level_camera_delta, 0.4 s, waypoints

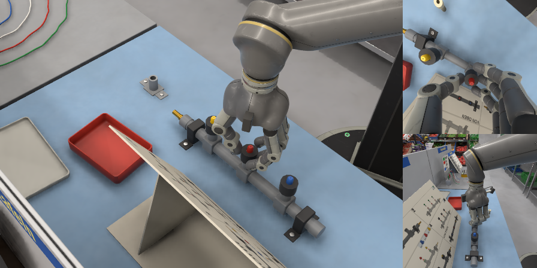R 110 766 625, -1 100 0, 95 1 -32, 28, tips 0 -23 176, 30 15 175, 0 28 179, -30 15 175. Camera 865, 2 76 65, 100 -3 0

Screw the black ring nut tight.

R502486501500500500509t500494499i500506500m500505499r500506500
